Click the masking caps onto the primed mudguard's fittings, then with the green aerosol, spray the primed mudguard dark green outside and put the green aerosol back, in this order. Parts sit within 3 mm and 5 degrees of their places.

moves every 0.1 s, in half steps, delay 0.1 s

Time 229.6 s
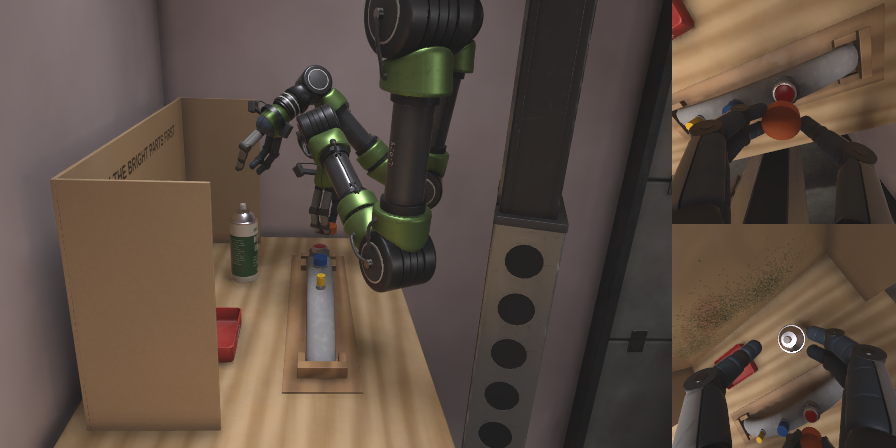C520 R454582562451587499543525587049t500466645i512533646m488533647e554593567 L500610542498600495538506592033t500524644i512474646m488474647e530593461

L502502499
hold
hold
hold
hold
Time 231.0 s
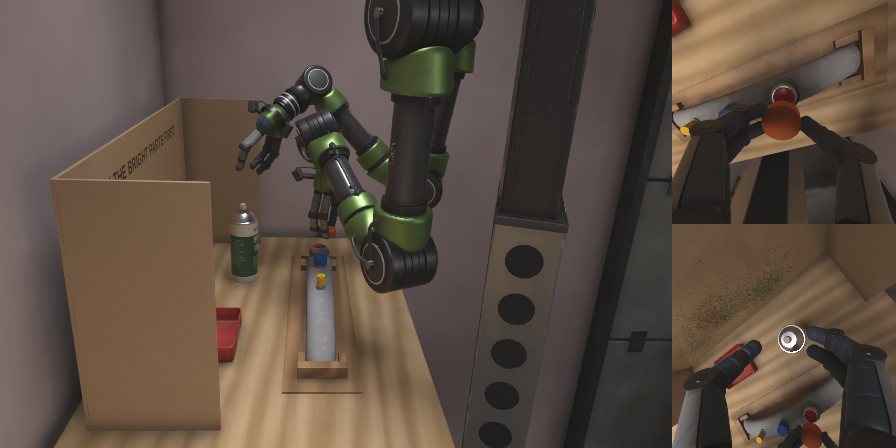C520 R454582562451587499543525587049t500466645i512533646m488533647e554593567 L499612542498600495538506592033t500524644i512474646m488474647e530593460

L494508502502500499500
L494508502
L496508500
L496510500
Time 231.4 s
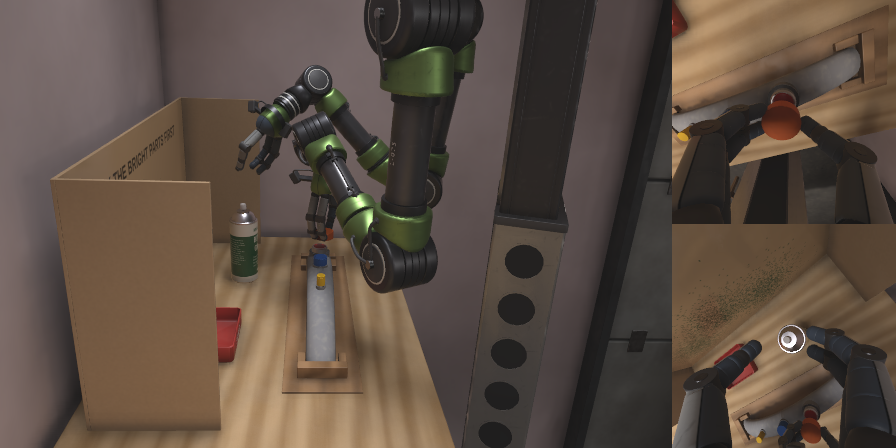C520 R454582562451587499543525587049t500466645i512533646m488533647e554593567 L498613542499600495538505592033t500524644i512474646m488474647e530593460

L496510500
L496508500m500521493
L497508502
L495508503
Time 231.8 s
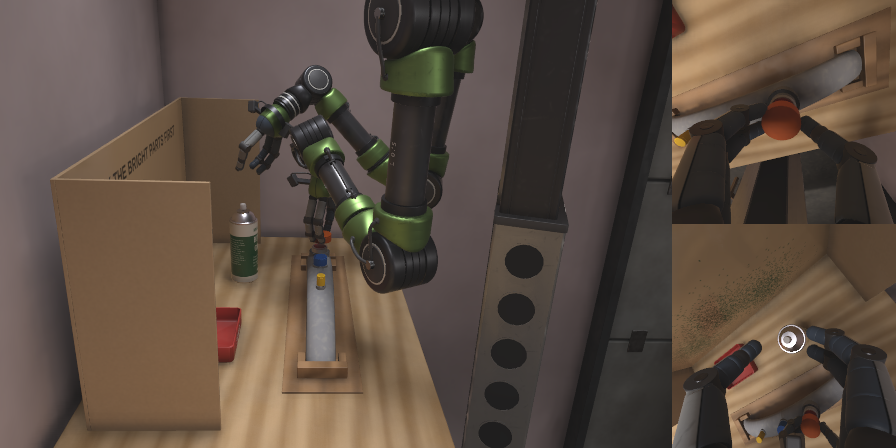C520 R454582562451587499543525587049t500466645i512533646m488533647e554593567 L496615543499600495538505592033t500524644i512474646m488474646e530593460

L495510503
L496510500
L499512498
L502512499
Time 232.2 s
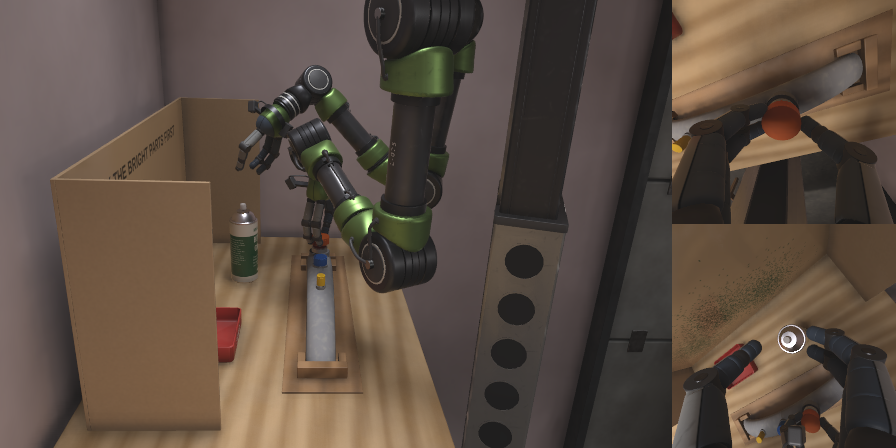C520 R454582562451587499543525587049t500466645i512533646m488533647e554593567 L495617543499600495538505592033t500524644i512474646m488474646e530593461

L503514498
L502512499
L502514499
L502512499
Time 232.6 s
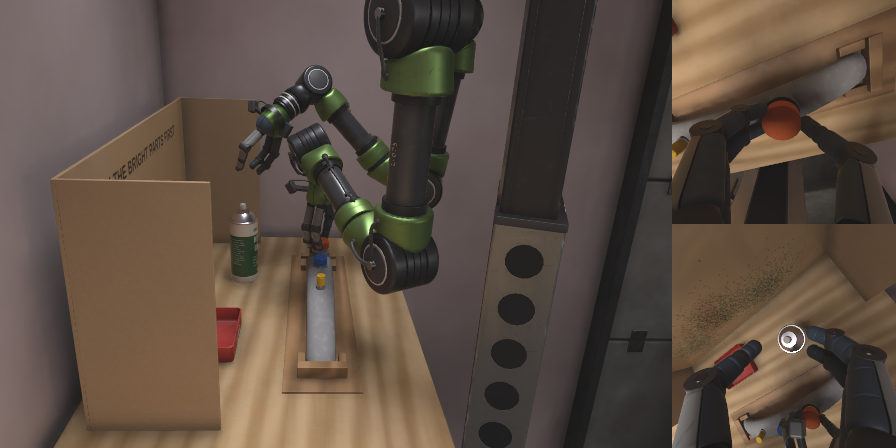C520 R454582562451587499543525587049t500466645i512533646m488533647e554593567 L496620543499600495538505592033t500524644i512474646m488474646e530593460

L503514501
L503512501
L503514501
L503516501
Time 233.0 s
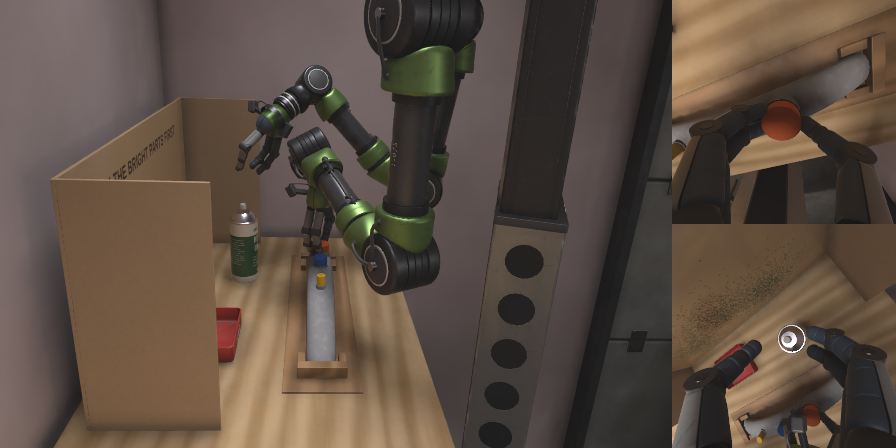C520 R454582562451587499543525587049t500466645i512533646m488533647e554592567 L496621543499600496538505592033t500524644i512475646m488474646e531593459

L503520501
L503524501t500481494i500519494
L503528501t500479492i500518495m500519495
L503532501
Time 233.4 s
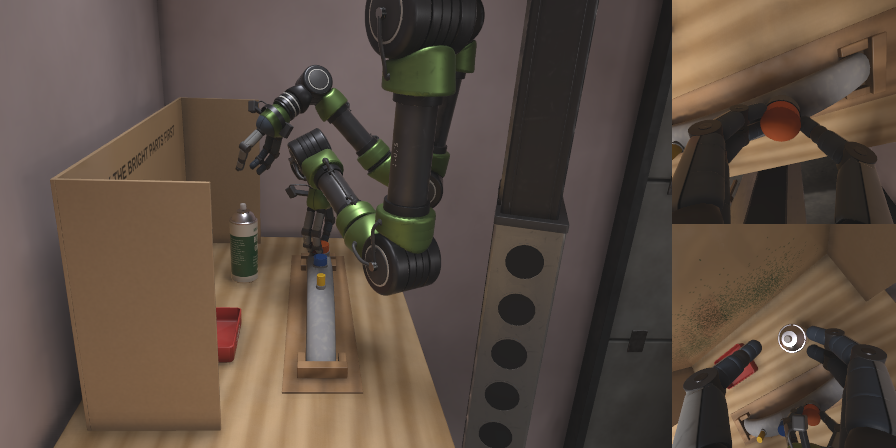C520 R454582562451587499543525587049t500466645i512533646m488533647e554592567 L496622543498600496538504592033t500523644i512474646m488473646e531593459

L501500502500500500500
hold
hold
hold
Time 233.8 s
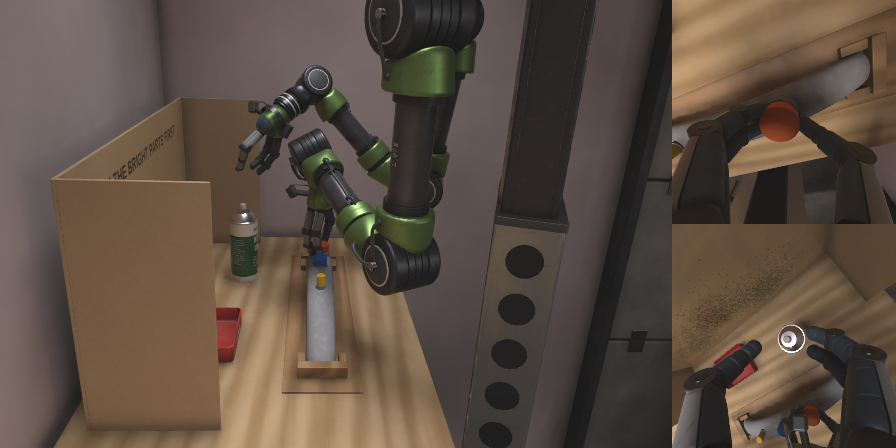C520 R454582562451587499543525587049t500466645i512533646m488533647e554593567 L496622544498600495538505592033t500522643i512473646m488472646e531593459

hold
L503500501500500500500
Lt500481493i500518495
R500498500 Lt500491497i500509498m500509498
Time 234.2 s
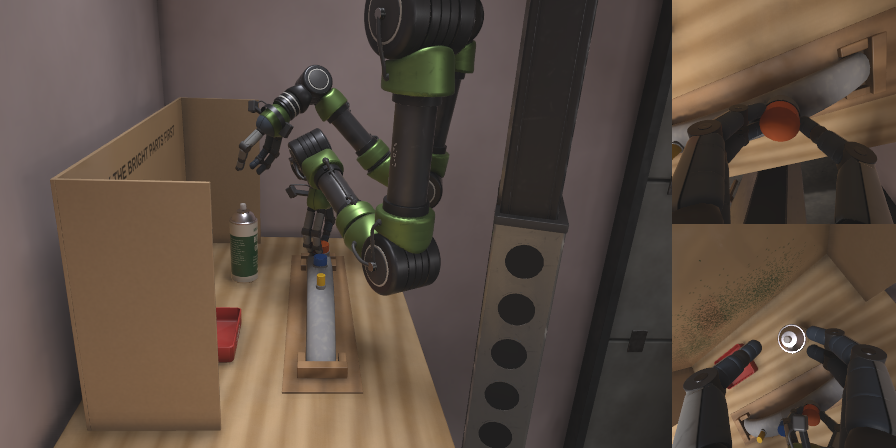C520 R454582562451587499543525587049t500466645i512533646m488533647e554593567 L496622543498600495538505592033t500523643i512473646m488472646e531593459

R498496501500502500500 L503498501t500501500i500500501m500500501
R494490502 Lt500502500i500499500m500499500
R489484505498504501500 Lt500503500i500498500m500498500
R488482503498504501500 Lt500503500i500497499m500497499
